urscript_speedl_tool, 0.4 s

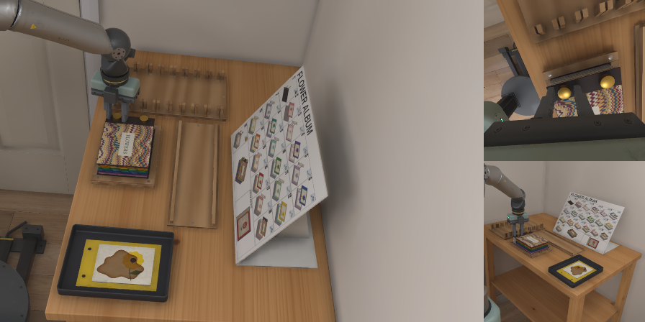R -191 1032 1106, 0 100 1, 98 0 -18, 31. Camera 1093, 10 72 69, 99 -13 0

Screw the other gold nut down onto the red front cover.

speedl(in_tool([0.000, 0.000, 0.000, 0.01, 0.00, -2.01]), a=5)
rq_move(183)
